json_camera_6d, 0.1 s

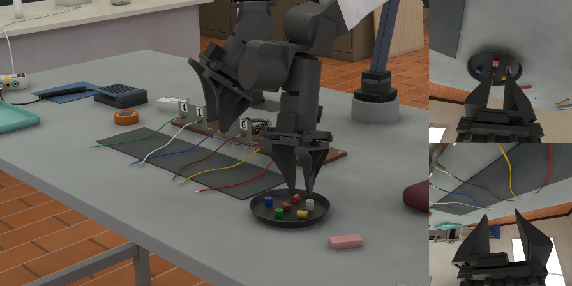R 9 -39 1280, -55 83 14, 33 36 -87, 56. L 136 68 1114, -8 99 6, 89 10 -44, 25. Camera 1293, -4 -94 -33
{"right": {"position": [0.009, -0.039, 1.280], "rotation": [0.768, 0.429, 0.475, 0.334, 0.365, -0.869], "gripper": 0.056}, "left": {"position": [0.136, 0.068, 1.114], "rotation": [0.449, -0.021, 0.893, 0.890, 0.102, -0.445], "gripper": 0.025}}

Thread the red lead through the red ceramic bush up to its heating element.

{"right": {"position": [0.009, -0.039, 1.280], "rotation": [0.769, 0.429, 0.475, 0.334, 0.364, -0.869], "gripper": 0.056}, "left": {"position": [0.129, 0.077, 1.123], "rotation": [0.446, -0.032, 0.894, 0.892, 0.095, -0.442], "gripper": 0.025}}
